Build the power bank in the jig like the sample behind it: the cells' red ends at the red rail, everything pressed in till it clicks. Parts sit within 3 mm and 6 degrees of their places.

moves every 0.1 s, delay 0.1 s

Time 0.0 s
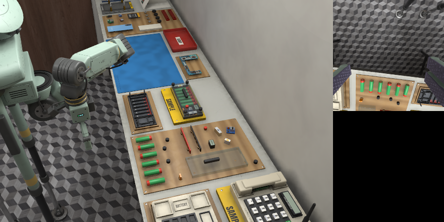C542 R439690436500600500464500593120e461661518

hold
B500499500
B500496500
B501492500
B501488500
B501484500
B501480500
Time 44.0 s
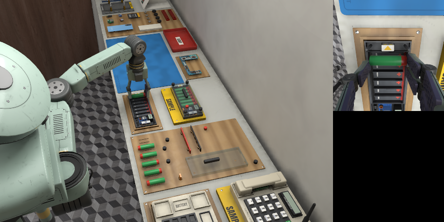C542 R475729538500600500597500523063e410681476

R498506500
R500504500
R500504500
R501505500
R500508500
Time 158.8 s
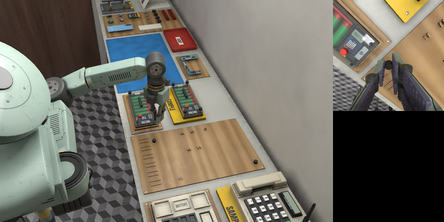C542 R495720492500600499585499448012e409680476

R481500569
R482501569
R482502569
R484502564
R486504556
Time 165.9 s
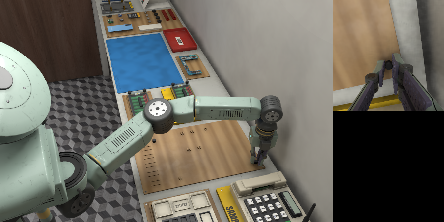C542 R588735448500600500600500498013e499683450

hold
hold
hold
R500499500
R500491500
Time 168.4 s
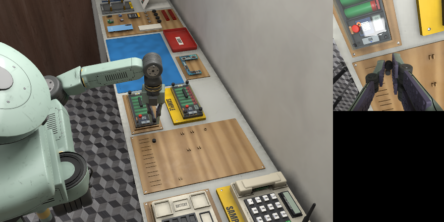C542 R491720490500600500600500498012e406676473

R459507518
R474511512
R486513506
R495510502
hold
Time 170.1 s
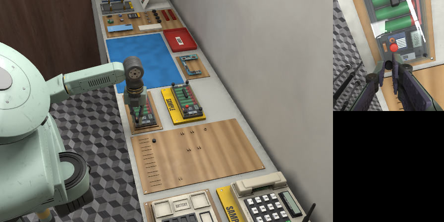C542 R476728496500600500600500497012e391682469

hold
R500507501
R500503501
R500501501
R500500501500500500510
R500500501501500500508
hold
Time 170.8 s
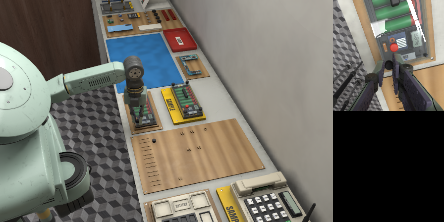C542 R476728496500600499600500497017e391682469

hold
R500498500
R500490499500499500500
R502481498500497500500
R508478491500489500500
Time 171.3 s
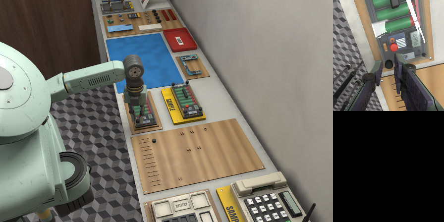C542 R476725496500600500600500498020e391681469

R515481482500480500500
R522488473500471500500
R526495468500465500500
R527502467500461500500e518484502
R524507470499462500500e516499507
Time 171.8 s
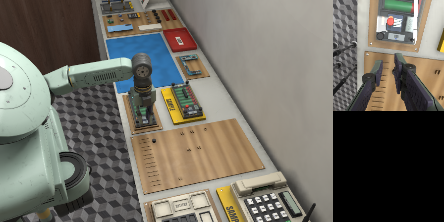C542 R485719485499600501591500541020e397671468

R519512476499462499500e513503507
R514516483500465499500e508499503
R508517491500474500500
R503516496500485500500
R501510499500493500500
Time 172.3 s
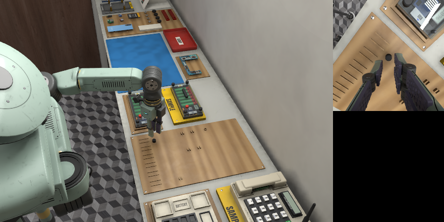C542 R493726476499600500555500583020e403669470

hold
R500500500
hold
R500501500
R500507500
R500514500
R500518500
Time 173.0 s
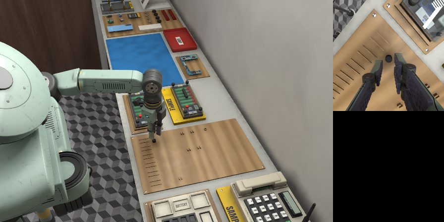C542 R493728475500600500552500585020e403670470

R500517500
R500512500
R500506500
hold
hold
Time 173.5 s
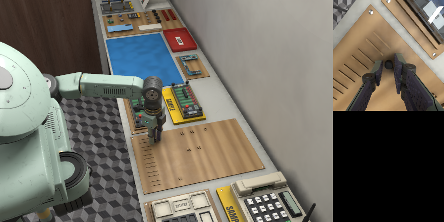C542 R493735475499600500552500585020e403673471

R500500500500500499479
hold
hold
hold
hold
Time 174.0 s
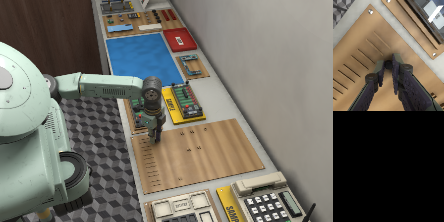C542 R493735475500600500552500585013e402673471

hold
hold
hold
R500499500
R500490500
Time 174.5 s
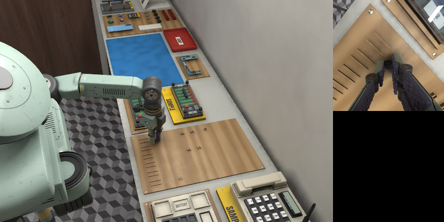C542 R493735475500600500552500585012e402673471

R500480501
R499469507
R499465516
R499471534
R499484548
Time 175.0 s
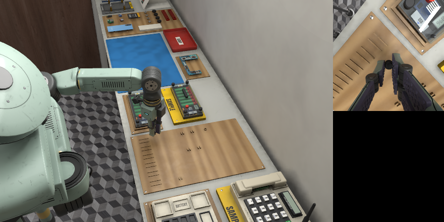C542 R493724478501600500552499585012e403669469

R499498549
R498506542e509511508
R499512527
R500514514
R500510505
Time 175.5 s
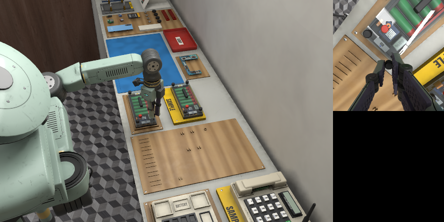C542 R492722499500600499552500585012e406672472

hold
hold
R500500500
hold
R500503500
R500505500499500501500
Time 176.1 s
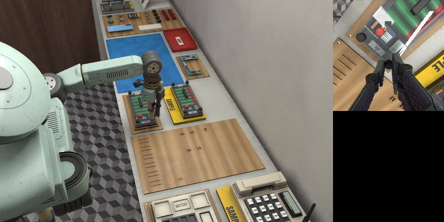C542 R492725500500600500552500585012e406673472

R500506500
R501506500
R500507499
R500508500
R500509500
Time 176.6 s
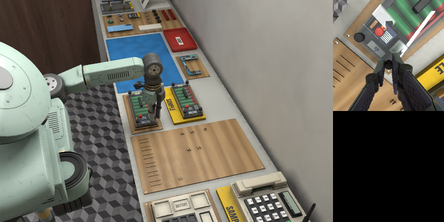C542 R492728500500600499552501585012e407674473

R500511500
R500512500
hold
hold
R500507500
R500503500
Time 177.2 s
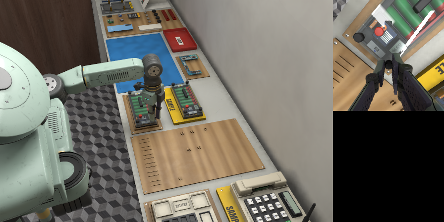C542 R492728500500600500552500585012e407674473

R500501500
R500500500500500500510
R500500500500500500509
hold
hold
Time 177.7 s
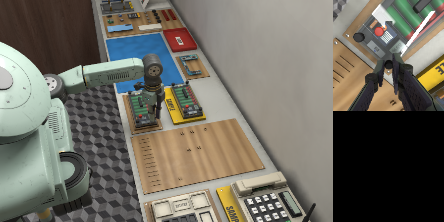C542 R492728500500600500552500585016e407674473

R500498500
R500489500
R500478501
R499466501
R498457502501500500540e504489497
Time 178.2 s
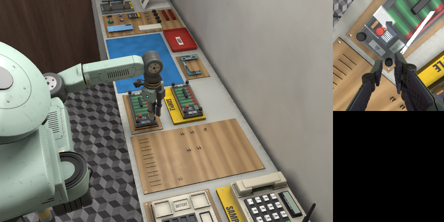C542 R492723500500600499552501585021e407672472

R495449505500500500540e505492498
R490445511500500500540e507497501
R480451522500500500540e504498500
R471461532500500500540e501500500
R463478539500500500540e495501499
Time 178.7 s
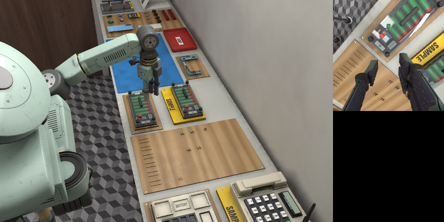C542 R488699505500600500552500585041e410668471

R460491542500500501540e493503499
R462499539500500501540
R468501533500500500540
R475501526501500500533
R482501519
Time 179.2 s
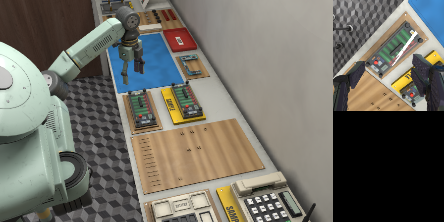C542 R470693524500600499552501585086e407669471

R490500511501500501500
hold
hold
hold
hold
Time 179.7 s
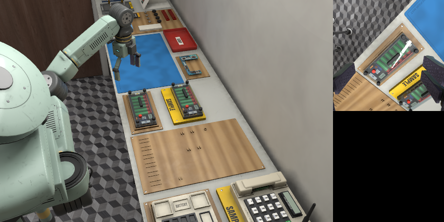C542 R465693529500600500552500585110e407669471

hold
hold
hold
hold
hold
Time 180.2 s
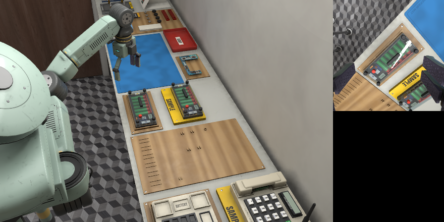C542 R465693529500600500552500585110e407669471

hold
hold
hold
hold
hold
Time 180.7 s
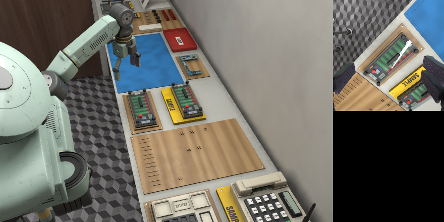C542 R465693529500600500552500585110e407669471

done
